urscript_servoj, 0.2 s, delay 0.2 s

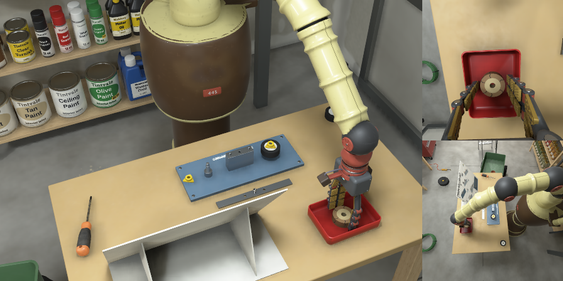R joints -16 56 26 53 0 44 -79, 741 211 34, 0 0 -100, -100 -10 0, 68. Torso joints 384. Base. Camera 1492 -328 1166, -70 17 -70, 28 96 -4
servoj([-0.2871, 0.9738, 0.4541, 0.9317, 0.0007, 0.7706, -1.3841])
rq_move(124)
set_torso([0.384])
set_base([0.000, 0.000, 0.0000])

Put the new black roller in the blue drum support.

servoj([-0.2845, 0.9409, 0.4597, 0.9535, 0.0104, 0.7724, -1.3935])
rq_move(108)
set_base([0.000, 0.000, 0.0001])
